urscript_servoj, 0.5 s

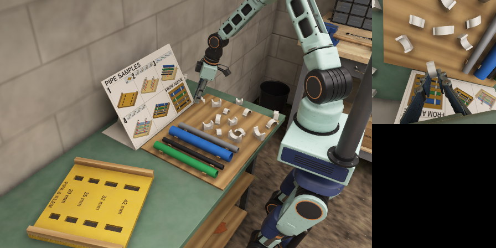R joints 40 43 27 108 -18 23 -33, 542 -124 93, 23 11 -97, -46 89 -1, 19. Torso joints 430. Base. Camera -41 1038 943, 38 -69 -61, -87 -50 2
servoj([0.7003, 0.7510, 0.4670, 1.8796, -0.3164, 0.4050, -0.5761])
rq_move(219)
set_torso([0.430])
set_base([0.000, 0.000, 0.0000])

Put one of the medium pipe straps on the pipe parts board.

servoj([0.6605, 0.8185, 0.4207, 1.8712, -0.3386, 0.3379, -0.5614])
rq_move(237)
set_base([0.000, 0.000, 0.0001])
